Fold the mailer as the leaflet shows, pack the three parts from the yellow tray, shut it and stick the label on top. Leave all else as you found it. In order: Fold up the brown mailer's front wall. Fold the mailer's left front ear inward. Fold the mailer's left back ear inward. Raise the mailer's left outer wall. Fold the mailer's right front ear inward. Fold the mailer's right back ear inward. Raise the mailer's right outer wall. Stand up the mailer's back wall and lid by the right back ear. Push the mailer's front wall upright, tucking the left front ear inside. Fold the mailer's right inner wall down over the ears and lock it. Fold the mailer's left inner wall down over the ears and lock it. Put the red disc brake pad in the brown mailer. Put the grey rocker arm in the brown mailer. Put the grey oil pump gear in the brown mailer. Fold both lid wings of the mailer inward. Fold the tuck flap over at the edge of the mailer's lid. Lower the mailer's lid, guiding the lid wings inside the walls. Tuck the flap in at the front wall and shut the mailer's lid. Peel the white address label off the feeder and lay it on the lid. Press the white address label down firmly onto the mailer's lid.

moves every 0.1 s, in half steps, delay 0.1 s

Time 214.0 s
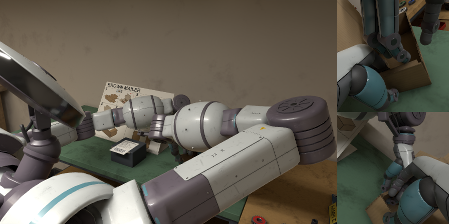C519 R521631496524595520548471582036t521530653i530586654m506587655e570550381 L535647514503600497436504577006t523446650i530423653m506416653e413610517

L498496507498516501500i500518494
Ri500501501 L500498503t502479490
L500500500501504502500t502478490i500519493m500505498
Ri500500501
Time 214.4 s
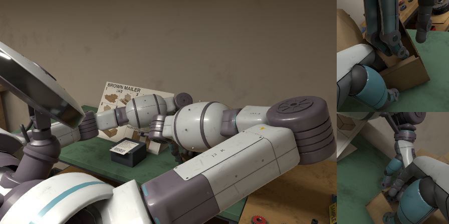C519 R521631496524595520549471582037t521530653i530586654m506587655e570550381 L535646515502600496444505583005t523446650i530423653m506418653e416610516

Ri500499500
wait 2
L500500500
L499498498
Lt501479490i499520493m500506498
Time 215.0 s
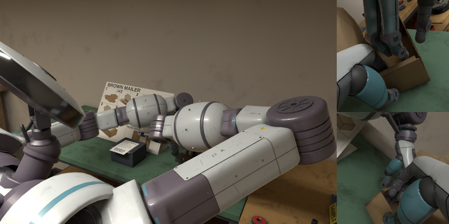C519 R521631496524595520549471582036t521530653i530586655m506587655e570550381 L534646515502600497445504583004t523446650i530423653m506418653e417610516

hold
hold
R500486500e505510496
R500474500e512522490 L499500498
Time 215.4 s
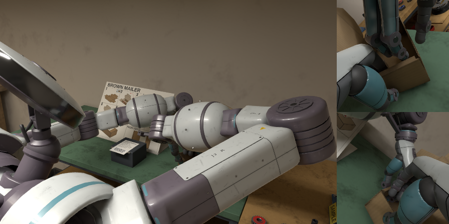C519 R521631496524595520549471582036t521530653i530586655m506587655e570550381 L534646515502600497445504583004t522446650i529423654m506419653e417609516

R499474498500498500500e511518488 L496500498500496500500
R497484497500494500500 L492500496500490500500t500478490
R492490496500492500500 L488502494500486500500e469500510
R489496493500490500500 L484502493500480500500e456500512
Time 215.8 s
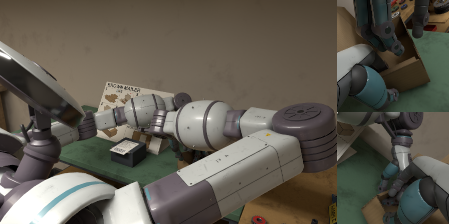C519 R521626496523595520546471584036t521530653i530586655m506587655e572553378 L533646514502600497441503581005t522446650i529424653m506419653e415610517

R487500490500486500500 L480502491500476500500
R487500484500482500500 L478504489499472498500
R491500482500478500500 L479504486499470498500
R494504479500476500500 L480504485500470500500
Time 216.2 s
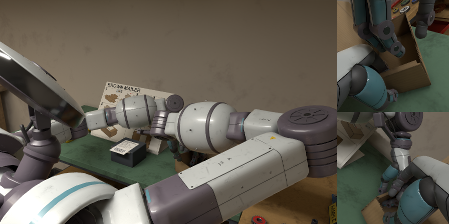C519 R518626493521595522537471588036t521530653i530586655m506587655e573554374 L529647512502600497427504568005t521446651i529424653m506418653e405610519

R498506478498478501500 L483504485500472500500
R499508480500480503500 L484506487500476500500
R502508483501484502500 L487506490499480498500e465496505
R501510489500486500500 L492506493499486498500
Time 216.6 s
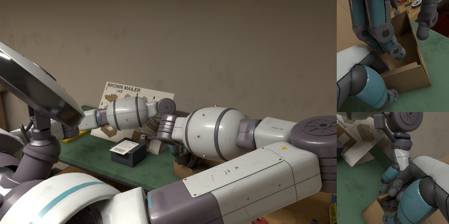C519 R518627489517595525522471593036t521530653i530586655m506587655e576555365 L525648509502600498415503553005t520447651i529425653m506417653e395611521

R501506494 L496504495
L499504498500498500500t503478490m501508497
hold
hold
hold
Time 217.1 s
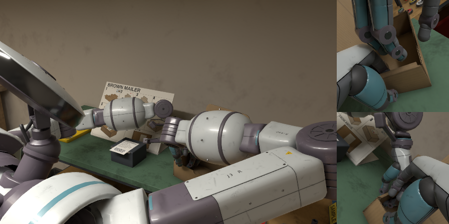C519 R518628488516595526518471594036t521530653i530586655m506587655e577557362 L525648508503600498413504549005t520447651i529425653m507417653e392611521

hold
R500498500
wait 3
R491504505500516500500e494502533
R483508508500530500500
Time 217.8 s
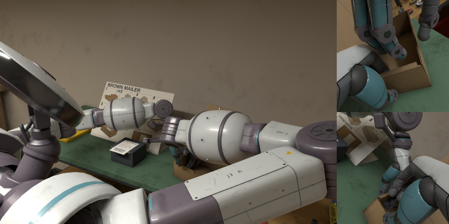C519 R518628488516595526518471594036t521530653i530586655m506587655e577556362 L525648508503600498413504549005t520447651i529425653m507417653e392611521

R483512508500524500500
R493512503
R500512500
R502512499 L500504500
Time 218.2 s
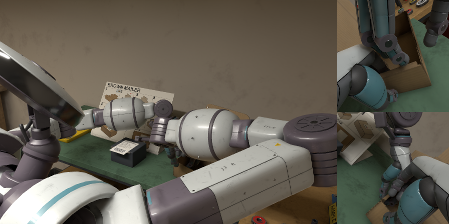C519 R515630489520595524532471590036t521530653i530586655m506587655e575556370 L525648508504600497413504549005t521446651i529425653m507417653e392611521

R500512500
R500512500
R502516499
R502522499
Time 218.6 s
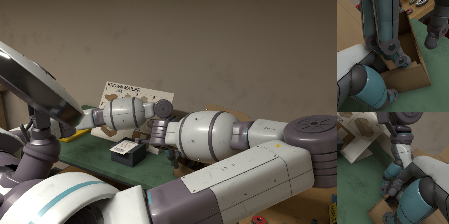C519 R515631489520595524532470590036t521530653i530586655m506587655e575557371 L525648508503600498413504549005t521446651i529425653m507418653e392611521

R502528499
R502534499
R503538500 Lt503479491m500508497
R503540500i501497500
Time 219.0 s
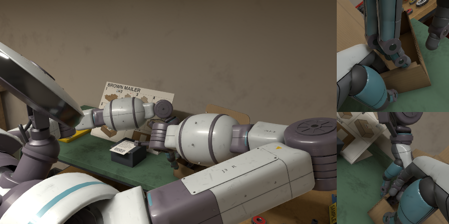C519 R515632488520594526531468589037t521530653i529588654m506587655e576559371 L525648508503600498413504549005t520446651i529424653m507417653e392611521

R504538502
Ri501495500
hold
Ri501494500
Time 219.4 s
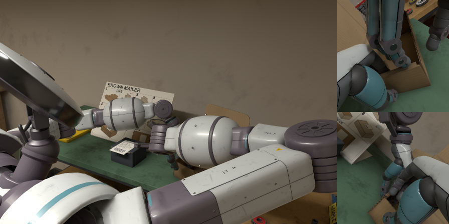C519 R515632488521594528531466589038t521530653i529589654m506587655e576559371 L524648508503600498413504549005t520446650i529424654m506417653e392611521

hold
Ri502493500
Lt505479492i501520492m500509497
hold
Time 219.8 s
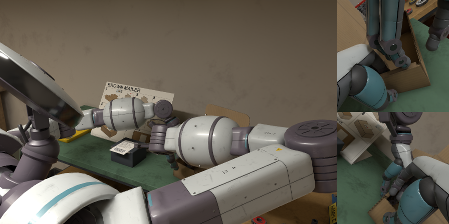C519 R515632488521594528531466589038t521530653i529589654m506587655e576559371 L524648508503600498413504549005t520446650i529424654m506417653e392611521

Ri501492500
R503536503
R503542503i501492500
R501550502i501492500
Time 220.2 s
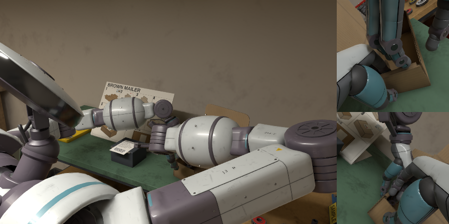C519 R515632488521594528531466589037t521530653i530588655m506587655e576559371 L524648508503600498413504549005t520446651i531425654m506417653e392611521

R503554500i501492500
R506558501
R507558502i501489499 Lt507478491i498520492m500511496
Ri501488499
